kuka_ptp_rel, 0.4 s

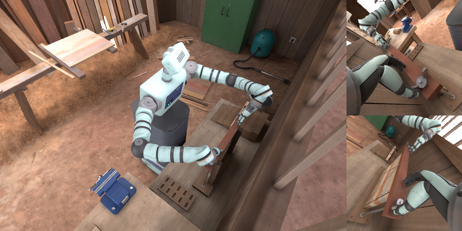R joints 92 78 -67 87 153 -82 -23, 541 -246 382, 2 5 -100, 28 96 5, 65, tips 5 -1 103, 18 77 105, 4 77 105. L joints 88 38 -38 65 143 -115 -14, 566 77 383, 0 -5 -100, 17 98 -5, 66, tips 15 2 104, 18 -76 106, 3 -77 105. Torso joints 217. Base. Camera 649 -737 1286, -38 51 -77, 80 59 0

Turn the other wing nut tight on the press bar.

R: PTP_REL {A1 0.02, A2 0.18, A3 0.07, A4 0.37, A5 -0.07, A6 0.11, A7 0.17}
R: GRIP(64.4)
R: SET_thumb({thumb_x 7.0, thumb_y 1.5, thumb_z 0.3})
L: PTP_REL {A1 -0.08, A2 0.15, A3 0.03, A4 0.29, A5 0.04, A6 0.04, A7 0.10}
L: GRIP(50.4)
L: SET_thumb({thumb_x -1.9, thumb_y -2.8, thumb_z 0.0})
SET_base({forward 0.1, left -0.2, turn_left -0.05})
